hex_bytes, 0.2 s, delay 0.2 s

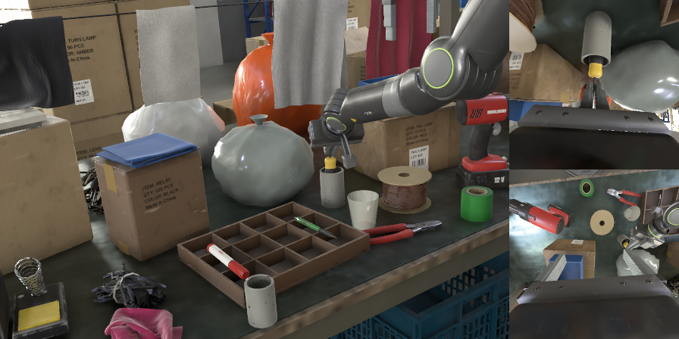R 326 147 1224, 0 100 0, -86 0 -51, 110. L 139 395 1219, -5 62 78, -100 0 -7, 5. Camera 1294, -3 33 94, 100 9 0

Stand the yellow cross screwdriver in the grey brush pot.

800800800800800800000800800800800800800FFF
